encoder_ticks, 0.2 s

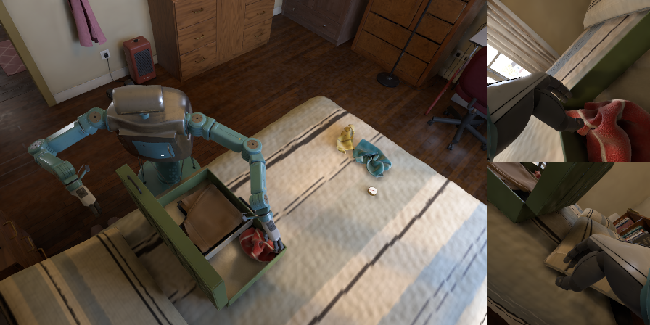R joints 77 58 -44 122 74 -67 10, 571 -185 127, 10 10 -99, 70 70 14, 33, tips 15 22 125, 21 71 126, 4 71 126. L joints 107 69 -84 68 54 -54 49, 692 615 105, 13 10 -99, -77 -61 -17, 49, tips 15 -15 125, 21 -80 126, 4 -79 125. Torso joints 60. Base. Camera 1248 402 1409, -61 5 -79, -1 100 7
2926,2710,1547,3438,2890,1291,2158,33,15,22,125,21,71,126,4,71,126,3264,2829,1095,2823,2667,1433,2606,49,15,-15,125,21,-80,126,4,-79,125,60,0,0,2048

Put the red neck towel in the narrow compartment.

2926,2710,1546,3438,2889,1291,2158,34,15,23,124,21,71,126,4,71,125,3267,2829,1078,2820,2670,1446,2612,47,15,-16,125,21,-79,126,4,-78,125,60,0,0,2048
